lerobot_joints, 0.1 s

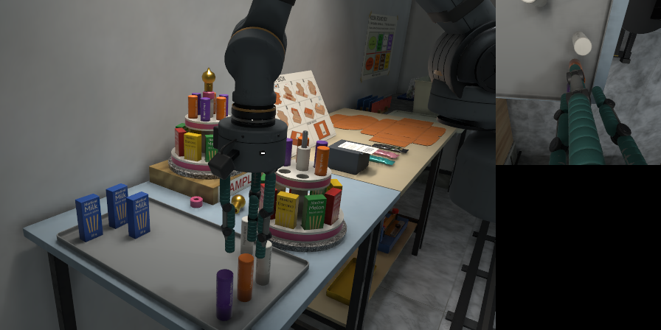R joints -52 23 35 129 -5 19 65, 413 264 114, 0 0 -100, -65 -76 0, 42. Torso joints 792. Base. Camera 113 723 447, 52 -78 -34, -82 -57 4
{"j1.pos": -52.1, "j2.pos": 23.3, "j3.pos": 35.2, "j4.pos": 128.7, "j5.pos": -4.9, "j6.pos": 18.6, "j7.pos": 64.6, "grip.pos": 33, "t1.pos": 792.0, "forward.pos": 0.0, "left.pos": 0.0, "turn_left.pos": 0.0}

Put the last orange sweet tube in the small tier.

{"j1.pos": -52.1, "j2.pos": 23.4, "j3.pos": 35.2, "j4.pos": 128.7, "j5.pos": -5.0, "j6.pos": 18.7, "j7.pos": 65.0, "grip.pos": 33, "t1.pos": 791.9, "forward.pos": 0.0, "left.pos": 0.0, "turn_left.pos": 0.0}
